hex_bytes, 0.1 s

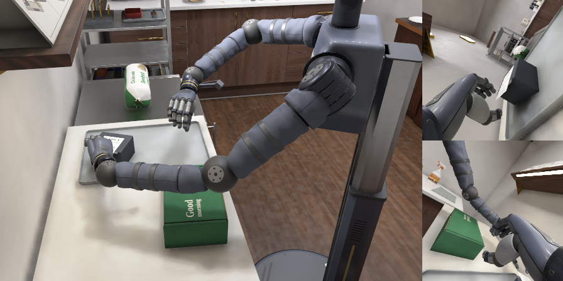R -81 661 1104, -10 77 -63, -13 -64 -75, 47, tips 15 16 124, 21 78 125, 4 78 125, -13 78 121, -28 80 109. L -362 739 1041, -51 69 52, 2 61 -79, 39, tips 15 -20 125, 21 -74 125, 4 -74 125, -12 -74 122, -28 -76 109. Base. Camera 833, 0 54 84, 100 -1 0

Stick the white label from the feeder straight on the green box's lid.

8058007FD80080C7EF83180080080080080080080080080080080080080080080080181A82284D7DF8BC96B800800800800800800800800800800800800800800800800800800
